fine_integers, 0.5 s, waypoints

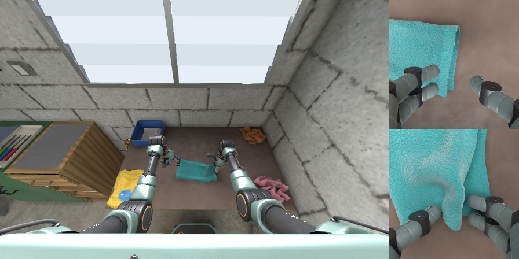R 487 -134 27, -11 18 -98, 98 -17 -14, 31, tips 0 -24 145, 12 23 146, -12 23 147. L 488 135 93, -4 -21 -98, 7 97 -21, 34, tips 0 26 145, 12 -24 147, -12 -25 147. Base. Head 0 50. Camera 131 0 858, 64 0 -77, 0 -100 0
48679,-13399,2715,-22513,-18806,-439,3055,0,-2421,14505,1152,2340,14641,-1152,2348,14665,48810,13537,9340,-1151,-30934,3307,3408,0,2638,14525,1152,-2445,14663,-1151,-2516,14681,0,0,0,9,8737

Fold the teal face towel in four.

48726,-13398,2716,-22514,-18805,-438,766,0,-659,13966,1152,952,14303,-1151,920,14227,48825,13537,9336,-1150,-30935,3305,3432,0,2559,14518,1152,-2457,14658,-1151,-2441,14670,7,-5,2,9,8723
